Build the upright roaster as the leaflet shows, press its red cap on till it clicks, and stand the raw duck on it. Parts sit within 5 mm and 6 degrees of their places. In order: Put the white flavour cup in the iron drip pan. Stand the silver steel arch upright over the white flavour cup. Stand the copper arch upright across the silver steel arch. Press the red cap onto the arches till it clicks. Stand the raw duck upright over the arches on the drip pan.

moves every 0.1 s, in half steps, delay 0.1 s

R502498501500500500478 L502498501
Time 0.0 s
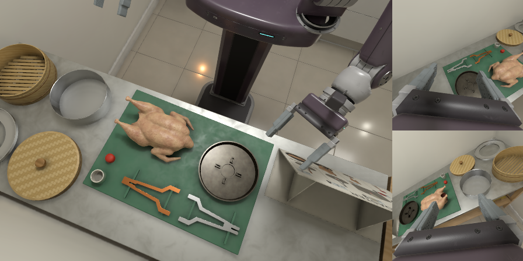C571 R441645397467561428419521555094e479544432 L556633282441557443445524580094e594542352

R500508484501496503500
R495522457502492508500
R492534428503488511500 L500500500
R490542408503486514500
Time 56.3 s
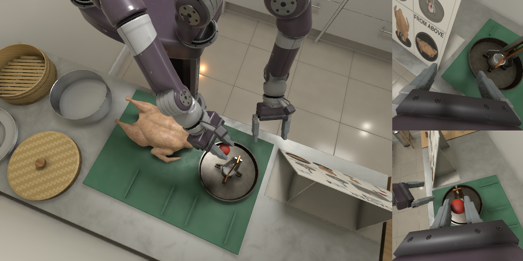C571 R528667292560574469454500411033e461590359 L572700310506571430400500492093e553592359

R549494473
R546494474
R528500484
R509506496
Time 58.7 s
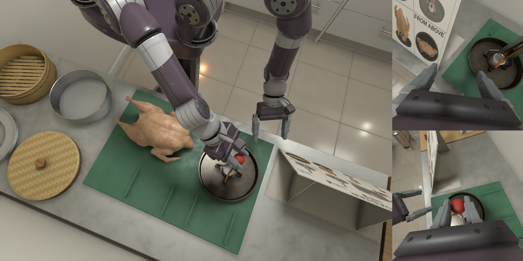C571 R539671286560574469454500411033e465603356 L572700310506571430400500492093e553592359

hold
hold
hold
hold
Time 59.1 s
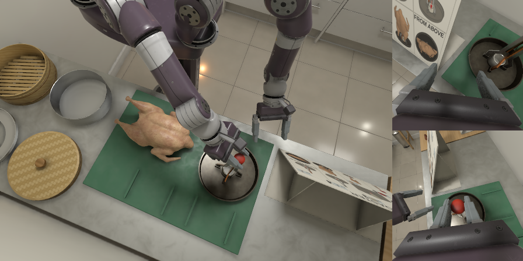C571 R539669286560574469454500411033e465602356 L572700310506571430400500492093e553592359

R498496503
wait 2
R496502502
R496506502
R498508503
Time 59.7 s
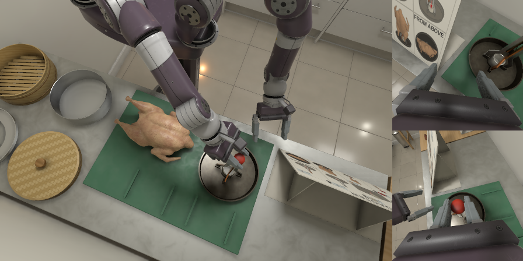C571 R539670286560574469454500411033e465602356 L572700310506571430400500492093e553592359

R498506503
hold
hold
R496506502
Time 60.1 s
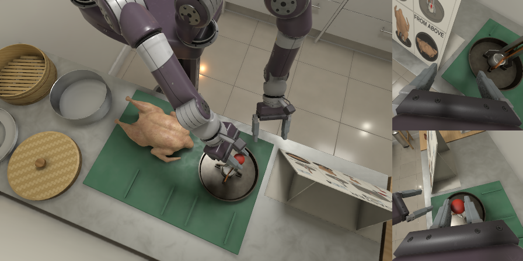C571 R539671286560574469454500411033e465603356 L572700310506571430400500492093e553592359

R496508502
R496512502
hold
R499514502
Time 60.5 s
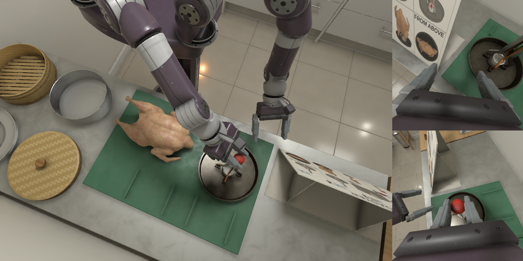C571 R539671286560574468454500411033e465603356 L572700311506571430400500492093e553592359

hold
R496514502
hold
hold
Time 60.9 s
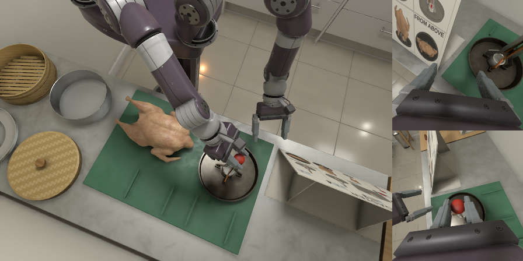C571 R539671286560573468454500411033e465603356 L572700310506571430400500492093e553592359

R496508502501502503524
R493498503
R483466509500500500500
R467440520
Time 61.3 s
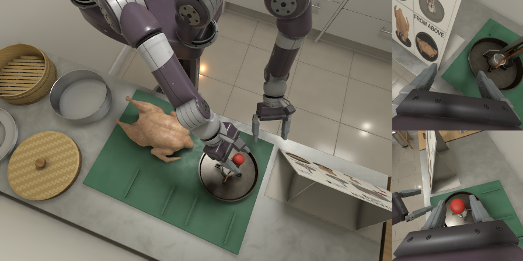C571 R538669286559574468453500412057e465599357 L573700310506571430400500492093e553592359

R463418522
R470404519
R477410514
R484428511
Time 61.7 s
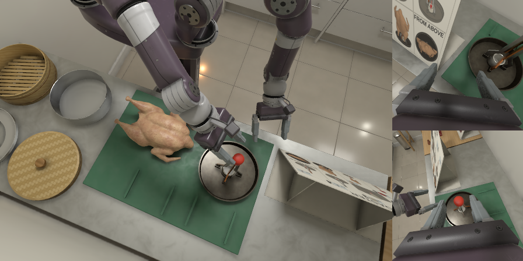C571 R532651289560574468453500412057e460583361 L572700310506571430400500492093e553592359

R490458508
hold
hold
hold
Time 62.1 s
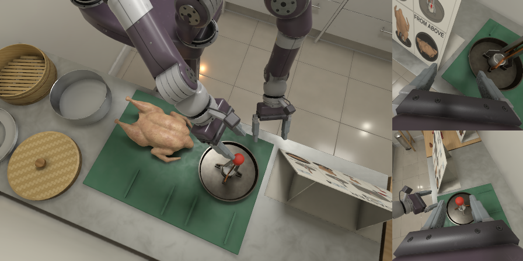C571 R531646290559574469453500412057e459580362 L572700310506571430400500492093e553592359

B500499503
B500498513
B499496527
B499494541
B499491553
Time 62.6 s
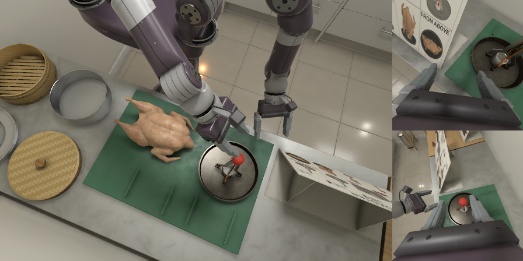C571 R536646294561574472458500409057e461580362 L577700316510571430401500486093e556592367

B498490563
B498489571
B498488575
B498488576
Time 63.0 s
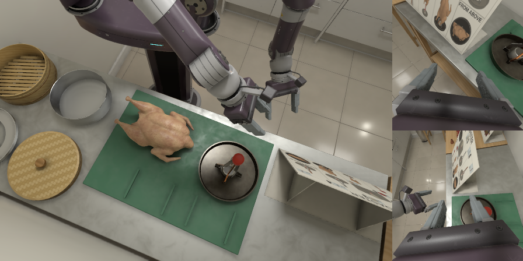C571 R554646311565574484476500403057e467580364 L590700341523571433405500468093e559592387

B498488574
B499489569
B499490561
B499492551
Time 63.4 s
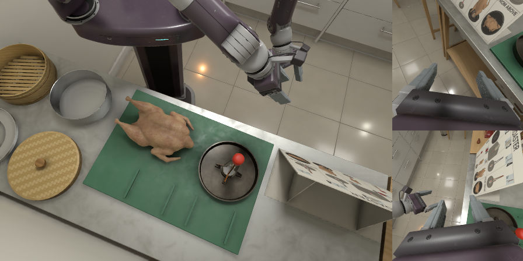C571 R570646334567574498497500400057e474580367 L598700371536571439414500449093e559592408

B499494539
B499496525
R498498499 B499498511
hold
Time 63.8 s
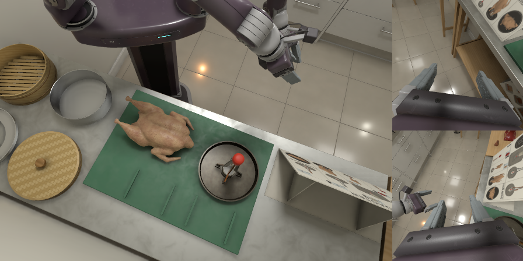C571 R575646346567574505507500400057e476580369 L600700385542571443420500440093e558592417

hold
hold
hold
hold
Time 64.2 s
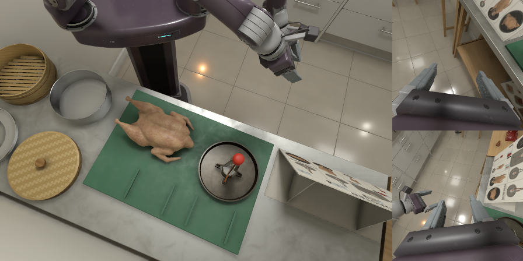C571 R575646346567574505507500400057e476580369 L600700385542571443420500440093e558592417

hold
Re502502501 Le489504498
Re502502501 Le478508498
Re502502501 Le472510497
R490498497500502500516 L493496500502500501463e476506497
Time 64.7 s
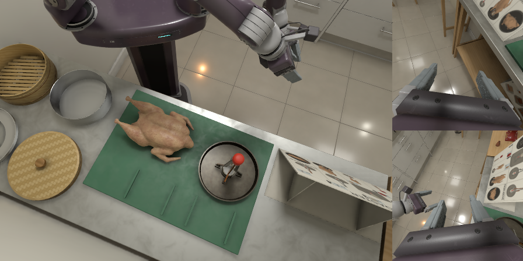C571 R575646346567574505507500400057e476580369 L600700385542571443420500440093e554594416

R471502478500506500500 L473488502502502508500e483486497
R449506460496508500500 L453482500506508517500e489466498
R435508449483502501500 L441482497513520529500
R430512449467494504500 L437484497522530534500
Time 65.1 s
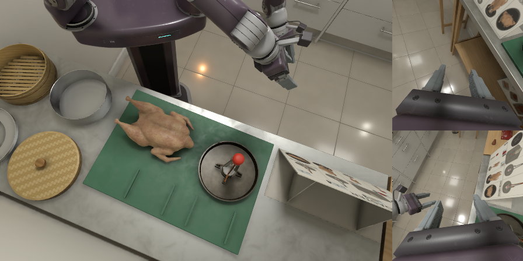C571 R568647340567574500504497400073e471575367 L593698385534576444418495443056e551587415

R439512454454484507500 L440486499530538532500
R445512463447476510500 L444486499535544523500
R450512467444472511500 L448488497536548514500
R450510467443472510500 L453488497536550505500
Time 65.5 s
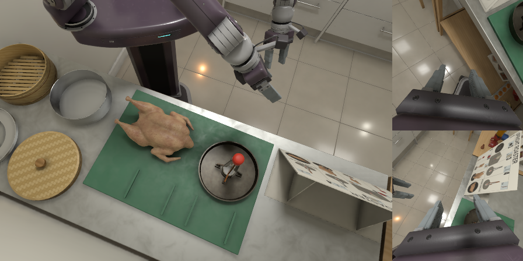C571 R556649331565575484518465408073e465570368 L582695384504591458407488466056e555577409

R449508469443472510500 L455488497537552497500
R448510471443470510500 L458488496534552490500
R450510475444470511500 L460488492529554482500
R451510477446472512500 L462488489523554477500
